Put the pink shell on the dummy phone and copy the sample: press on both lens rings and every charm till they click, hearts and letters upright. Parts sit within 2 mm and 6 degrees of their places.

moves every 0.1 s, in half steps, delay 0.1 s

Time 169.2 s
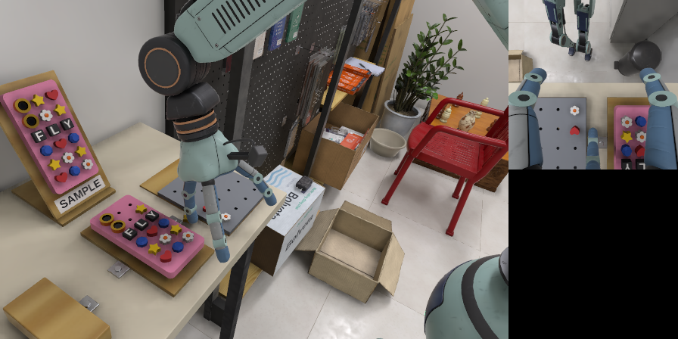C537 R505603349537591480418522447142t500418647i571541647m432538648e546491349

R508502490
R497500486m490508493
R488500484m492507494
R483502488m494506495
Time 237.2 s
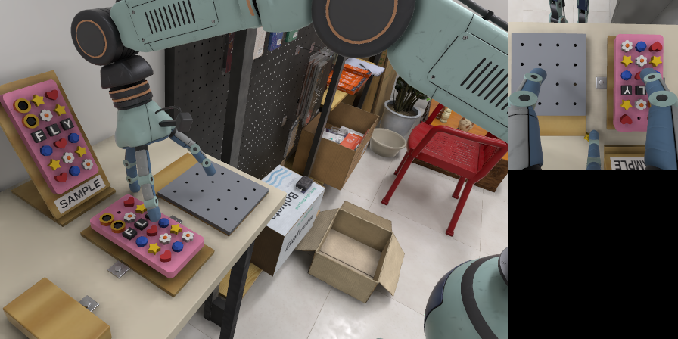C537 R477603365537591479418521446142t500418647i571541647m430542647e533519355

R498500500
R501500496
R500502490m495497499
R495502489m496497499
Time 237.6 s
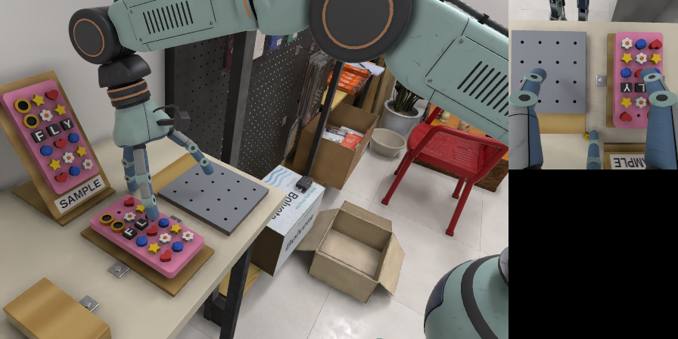C537 R476603365537591479418521446142t500418647i571541647m429542647e533520355

R491500490
R490500492m500500499
Rm503502500
R498500499m503502501
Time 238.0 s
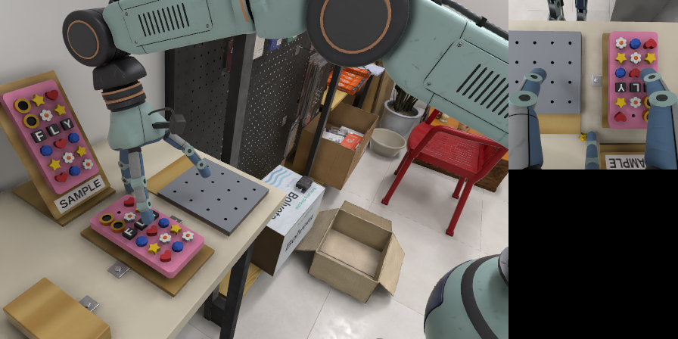C537 R475603363537591479418521447142t500418647i571541647m426539646e532522353

hold
hold
hold
R506498499
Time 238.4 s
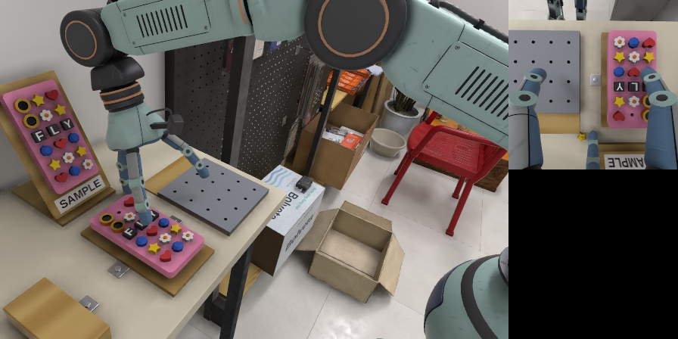C537 R474603363537591479418521447142t500418647i571541647m428541647e532522353

R512496497
R518496500
R521500503
R518500508
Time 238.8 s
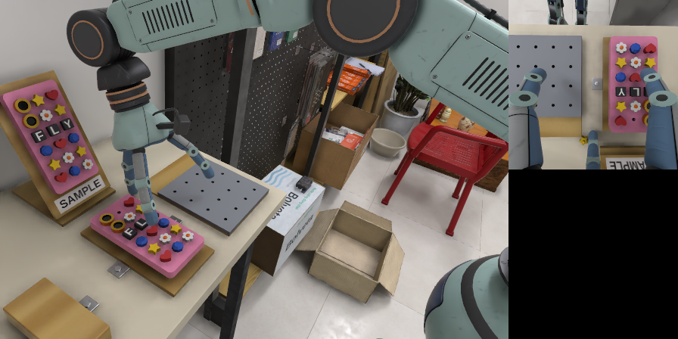C537 R477602363537591479418521447142t500418647i571541647m429541647e533518353

R511502510
R503502512
R498502511
R494500508
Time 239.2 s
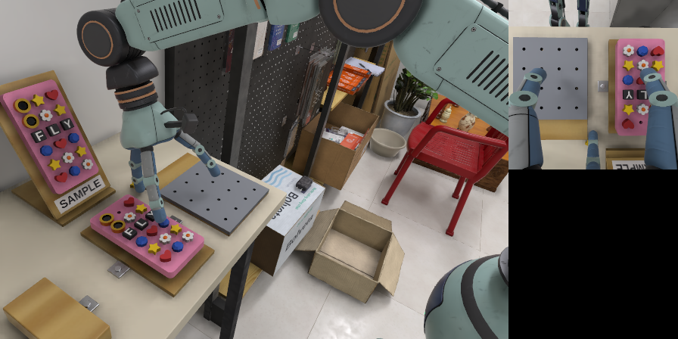C537 R479603366537591479418521447142t500418647i571541647m429541647e534516355

R493500506
R493500506
R493500506
R493500504
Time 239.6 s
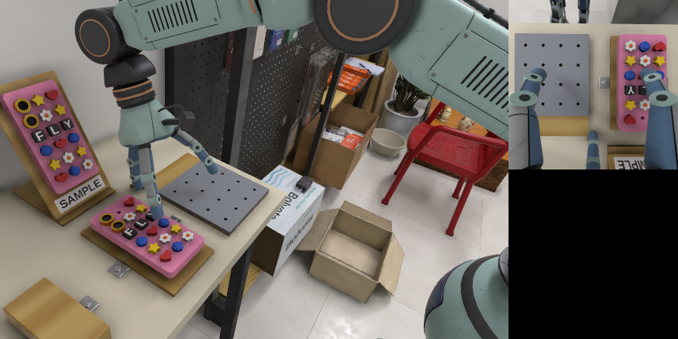C537 R478603367537591479418521447142t500418647i571541647m429541647e533518355

R495500503
hold
hold
R503500495
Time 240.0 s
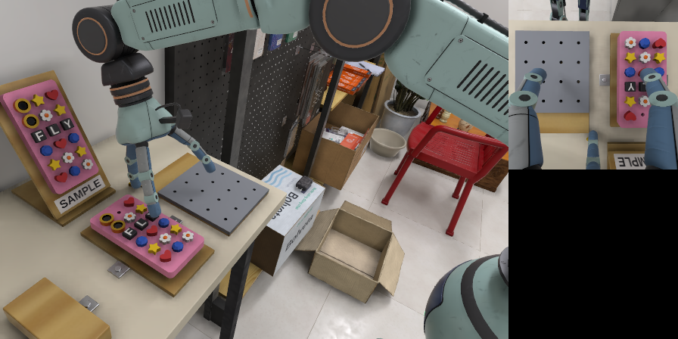C537 R477603367537591479418521447142t500418647i571541647m429541647e533520355

R504500491
R501498487
R497498486
R489498490
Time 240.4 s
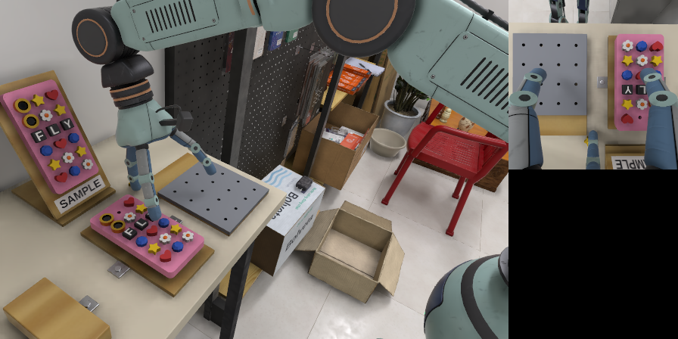C537 R477602365537591479418521447142t500418647i571541647m429541647e533519354

R486500493
R485500497
R488502503
R493500504
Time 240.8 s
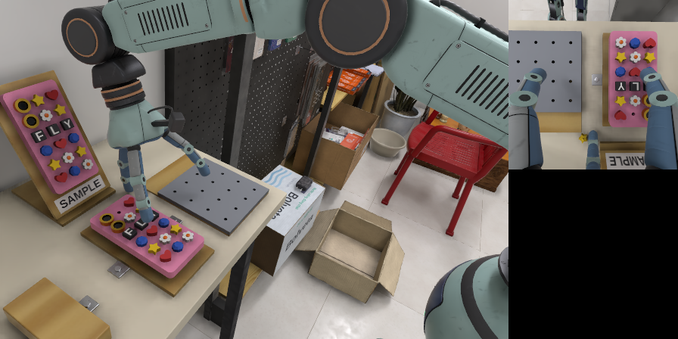C537 R474602364537591479418521447142t500418647i571541647m429541647e532522354

hold
hold
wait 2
R495502505
R492504508
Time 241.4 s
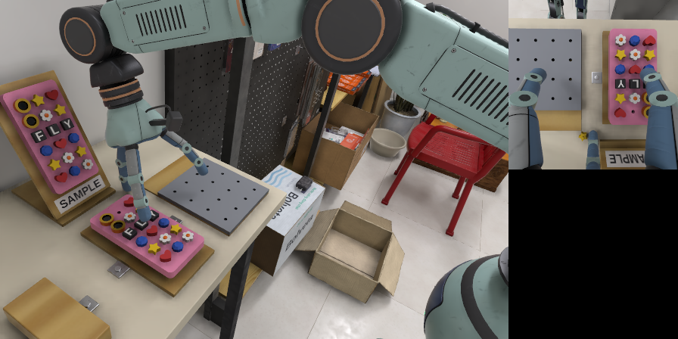C537 R474602365537591479418521447142t500418647i571541647m429541647e531525354

R496504509
R500502508
R502500508
R502500508
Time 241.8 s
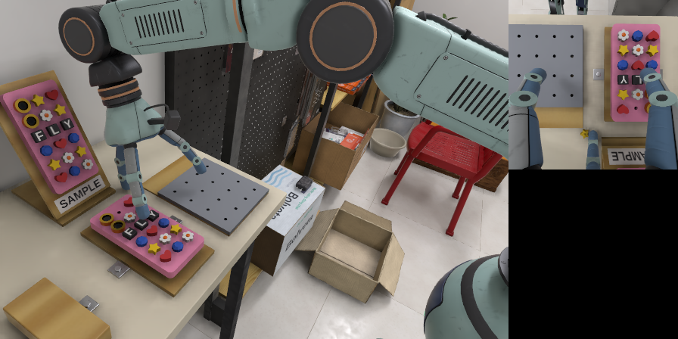C537 R473603366537591479418521447142t500418647i571541647m429541647e531527354

R504500509
R504500509
R505498511
R505500511
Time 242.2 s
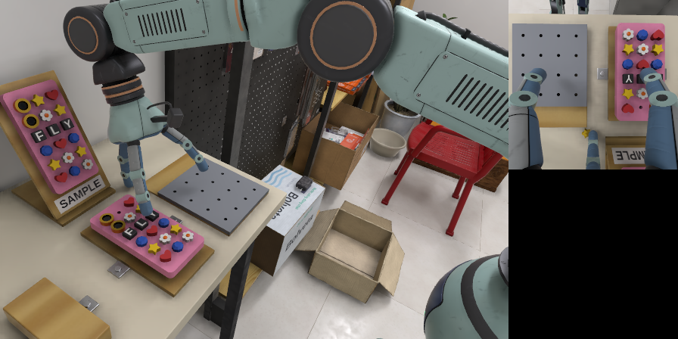C537 R474603368537591479418521447142t500418647i571541647m429541647e531527356

R507500513
R507500513
R505500513
R505500511
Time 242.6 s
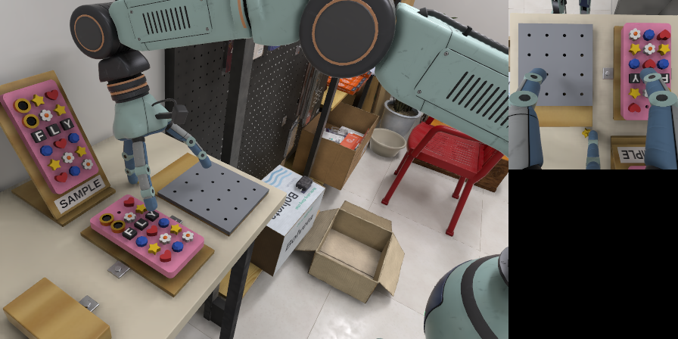C537 R475603371537591479418521447142t500418647i571541647m429541647e532526357

R504500507
hold
hold
hold
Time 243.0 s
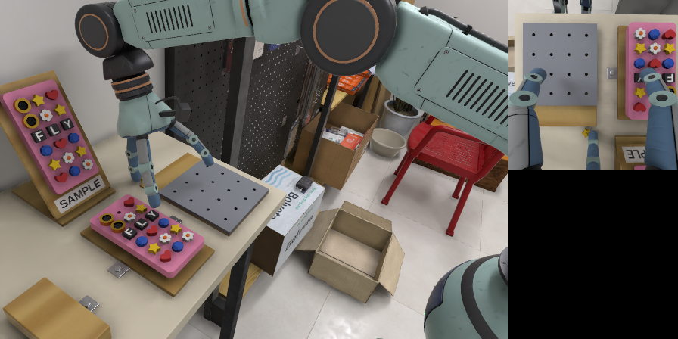C537 R476603372537591479418521447142t500418647i571541647m429541647e532526358

hold
R503500503
R504502507
R506500509
R507500511
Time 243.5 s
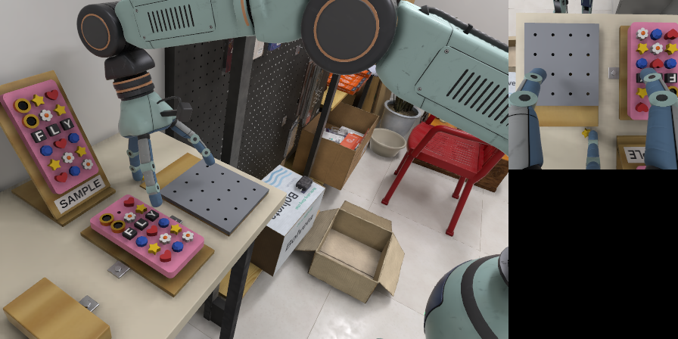C537 R476603373537591479418521447142t500418647i571541647m429541647e532525358

R509500510
R509500510
R509500510
R506500509
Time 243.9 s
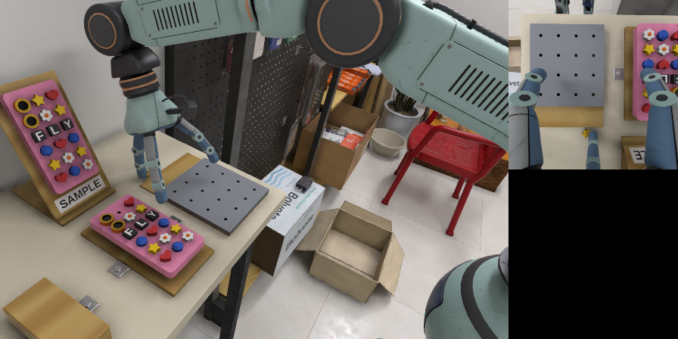C537 R478603376537591479418521447142t500418647i571541647m429541647e533524359

hold
hold
hold
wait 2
R502500501
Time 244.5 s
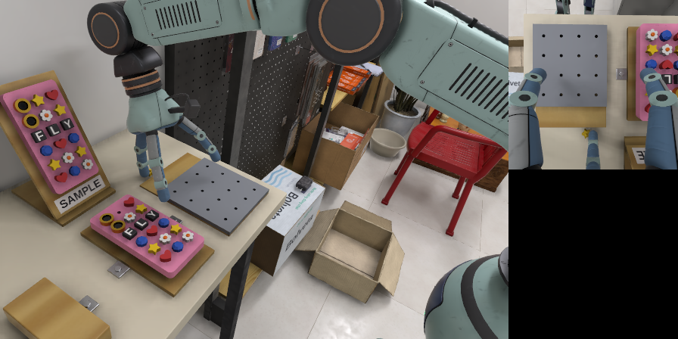C537 R478603376537591479418521447142t500418647i571541647m429541647e534523360

R505500503
R505500503
R505500503
hold
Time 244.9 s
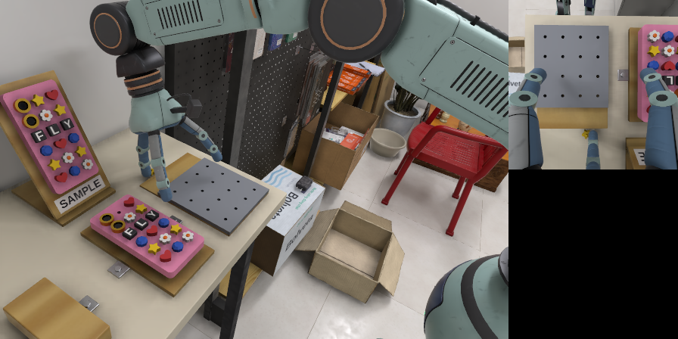C537 R479603377537591479418521447142t500418647i571541647m429541647e534522360

hold
R495500495
R490498492
R486498495
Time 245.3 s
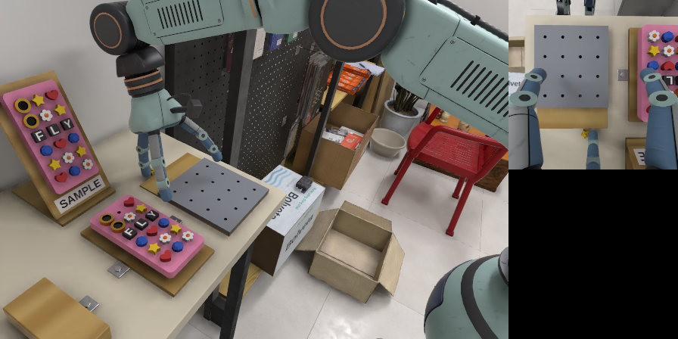C537 R479603376537591479418521447142t500418647i571541647m429541647e534522360

R482498500
R480500509
R481500515
R491502521
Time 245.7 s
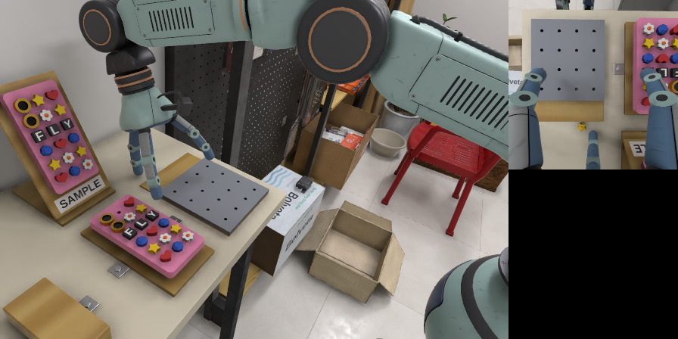C537 R475602378537591479418521447142t500418647i571541647m429541647e532532360

R497502523
R505500521
R508502519
R507500513
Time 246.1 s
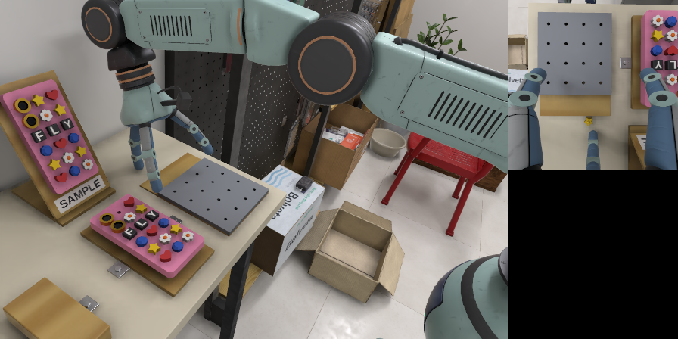C537 R475603382537591479418521447142t500418647i571541647m429541647e532537362

R505502505
R502500501
hold
hold
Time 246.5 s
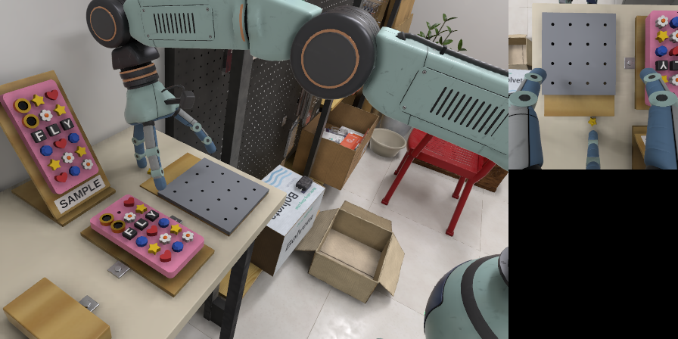C537 R476603383537591479418521447142t500418647i571541647m429541647e532535362

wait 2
R504502501
R508502500
R508500500
R504500499
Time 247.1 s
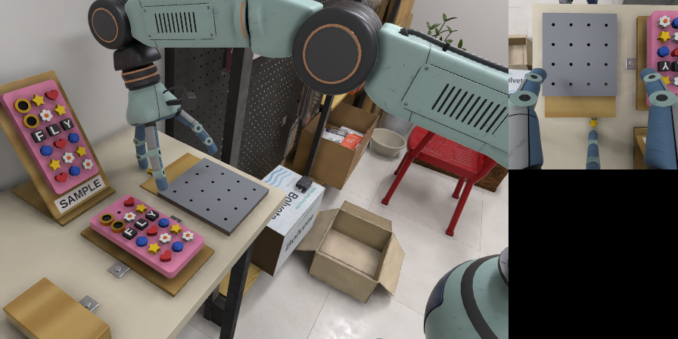C537 R477603383537591479418521447142t500418647i571541647m429541647e533533363

R503500497
hold
R501498496
R501500496
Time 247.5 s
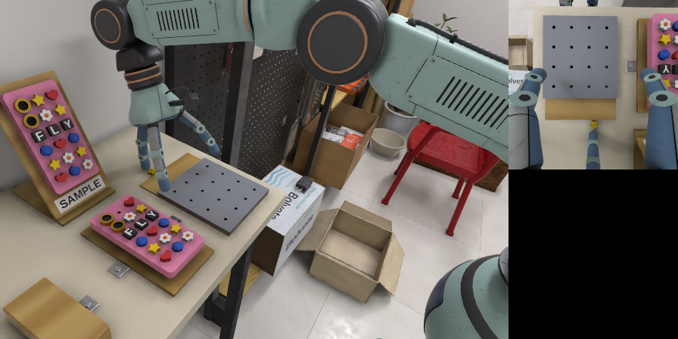C537 R478603383537591479418521447142t500418647i571541647m429541647e533530362

R501500496
hold
hold
hold
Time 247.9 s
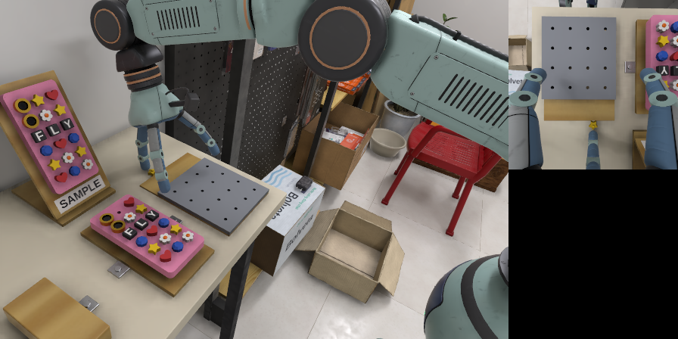C537 R478603382537591479418521447142t500418647i571541647m428541647e533529362

Rm501500500
hold
hold
hold
R502500500
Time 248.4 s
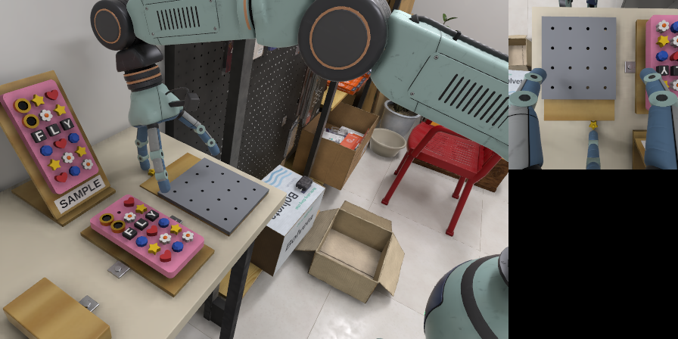C537 R478603382537591479418521447142t500418647i571541647m429541647e533529362

R504500499
R503496497m501499500
R503494497
R503492497
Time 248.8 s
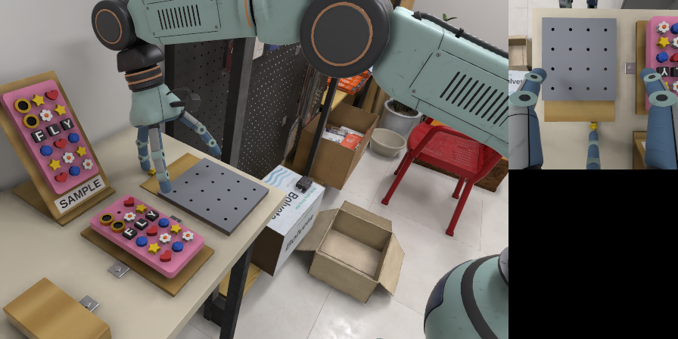C537 R478603382537591479418521447142t500418647i571541647m428542646e533528362

R504492499m502498501
R505492497
R505490497
R507490496
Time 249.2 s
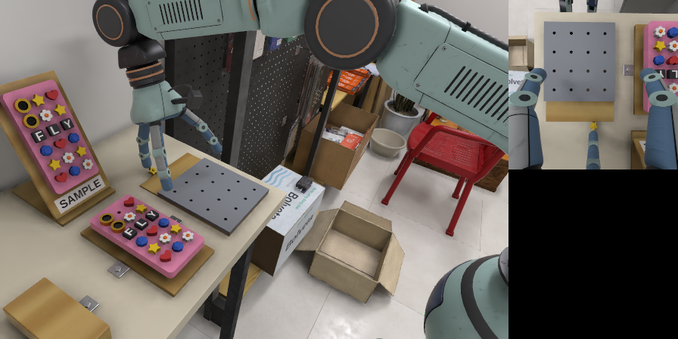C537 R479601381537591479418521447142t500418647i571541647m428541646e534525362

R507492496m502499501
R509494496m501499501
R509494496
R509496494
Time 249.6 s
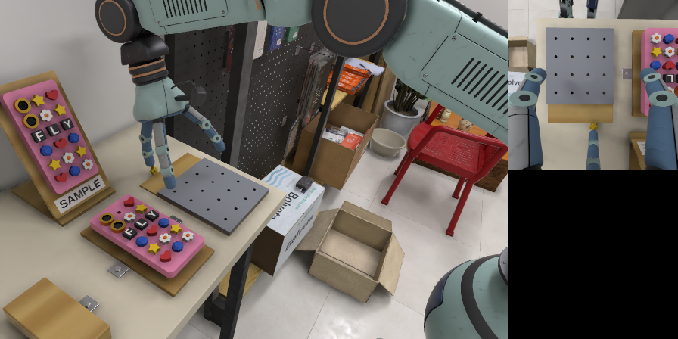C537 R480599380537591479418521447142t500418647i571541647m430541647e535521362

R509496494m501499501
R509498494
R511500495
R511500495m499500500
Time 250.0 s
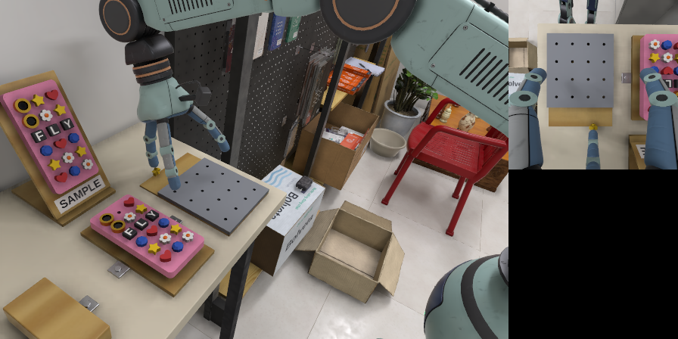C537 R482598379537591479418521447142t500418647i571541647m430540647e536517361

R509500496
R509502494m499501499
R509502494
R509502494
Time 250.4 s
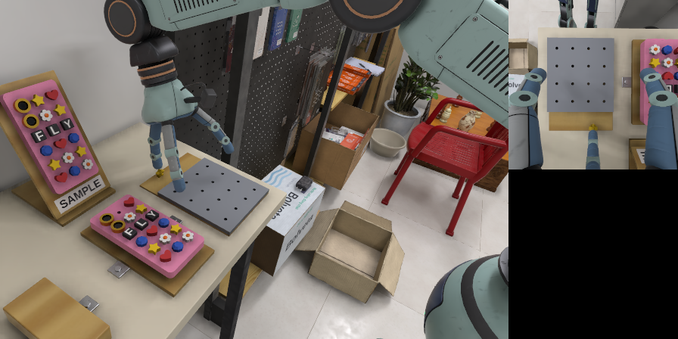C537 R485598378537591479418521447142t500418647i571541647m429540647e538513361

R509502494
R507496496
R502490500
R495488503
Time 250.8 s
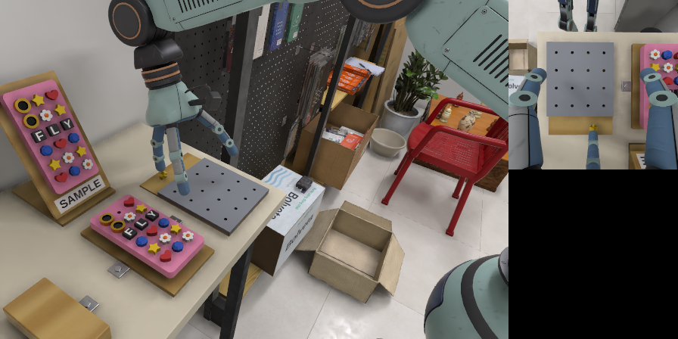C537 R486598377537591479418521447142t500418647i571541647m429541646e539510360

R489488507
R478494513
R469502518
R478506511
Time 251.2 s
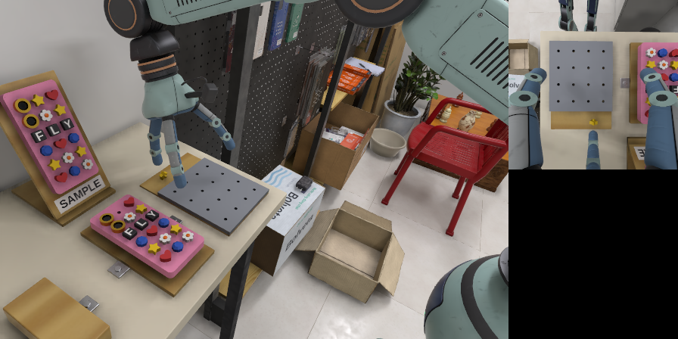C537 R484596378537591479418521447142t500418647i571541647m429541646e538513361

R493502504
hold
hold
hold
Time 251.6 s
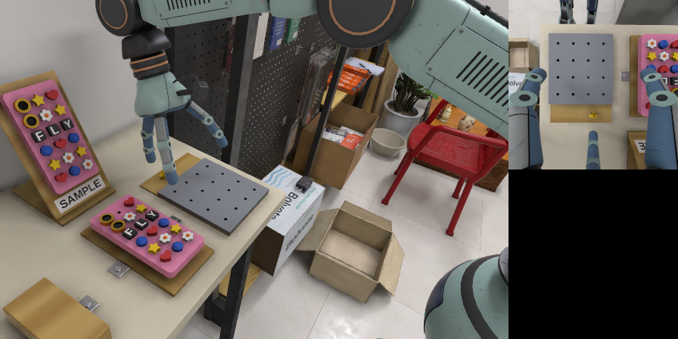C537 R481596380537591479418521447142t500418647i571541647m429541646e536518361

R507508496
R515516492
R514518490
R513514493
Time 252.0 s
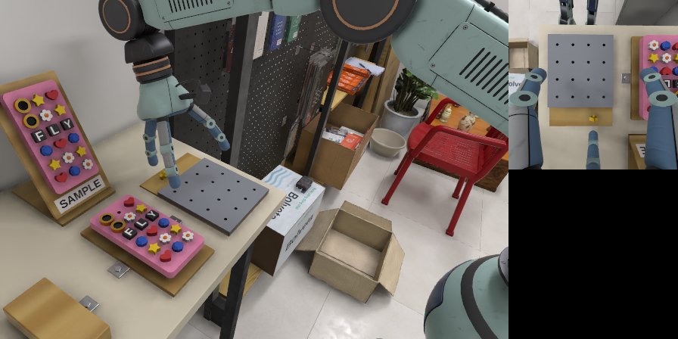C537 R483599379537591479418521447142t500418647i571541647m429541646e537516361

R509510494
R507504496
R505500497
R505496497
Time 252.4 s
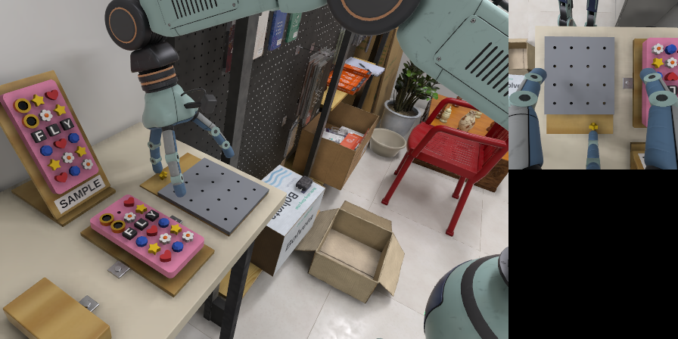C537 R485601378537591479418521447142t500418647i571541647m429541646e538514361

R505496497
R505496497
R505498497
R505498497
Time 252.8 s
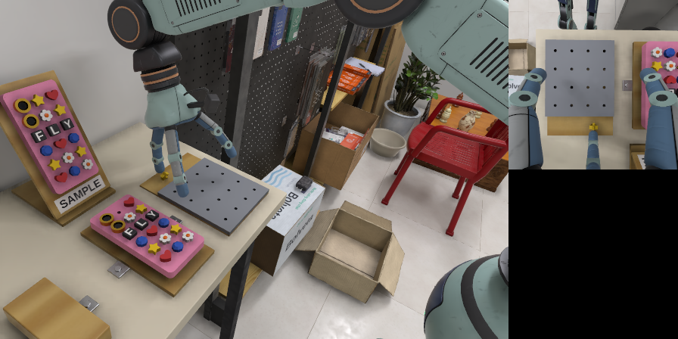C537 R486600377537591479418521447142t500418647i571541647m429541646e538511360

R505498497
R506498499
R504500499
R500500500
